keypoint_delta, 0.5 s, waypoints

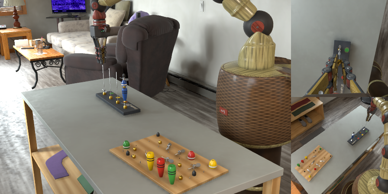R -238 418 1913, 0 100 0, 80 0 60, 9. Base. Camera 628, -1 31 95, 100 3 0

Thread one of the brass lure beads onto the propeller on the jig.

R502511497506501506492501495 B500500500
